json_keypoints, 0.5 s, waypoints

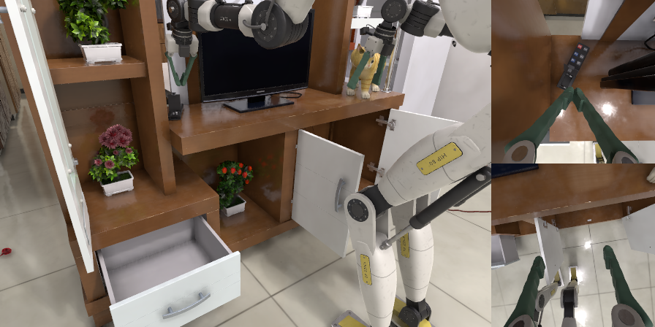R 387 -180 775, 26 0 -97, 0 -100 0, 124. L 723 397 784, 38 -2 -93, -15 -99 -4, 0. Camera -321 783 980, 76 -48 -43, -53 -85 0
{"right": {"points": [356.6, -179.4, 891.3, 387.3, -107.7, 775.1, 387.4, -251.7, 775.5]}, "left": {"points": [677.8, 399.2, 895.4, 721.8, 387.0, 784.0, 724.7, 406.8, 784.8]}}

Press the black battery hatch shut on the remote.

{"right": {"points": [359.3, -180.0, 773.9, 390.2, -108.2, 657.8, 390.3, -252.2, 658.1]}, "left": {"points": [677.8, 399.1, 894.5, 721.7, 386.5, 783.0, 724.7, 406.8, 783.8]}}
